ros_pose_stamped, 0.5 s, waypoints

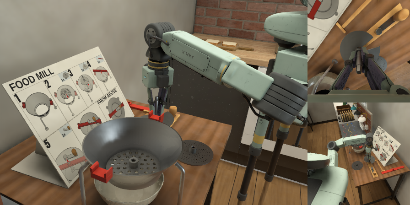R 612 -266 111, 0 0 -100, -97 24 0, 12. Base. Camera 1091 298 497, -58 -69 -44, -78 62 4
pose: {position: {x: 0.6116, y: -0.2664, z: 0.1106}, orientation: {x: -0.615, y: 0.788, z: -0.001, w: 0.000}}
gripper: {position: 0.0118}
base: {forward: 0.0000, left: 0.0000, turn_left: 0.000}

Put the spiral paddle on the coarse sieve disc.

pose: {position: {x: 0.6519, y: -0.2336, z: 0.2210}, orientation: {x: -0.612, y: 0.791, z: -0.001, w: 0.000}}
gripper: {position: 0.0000}
base: {forward: 0.0000, left: -0.0001, turn_left: 0.000}
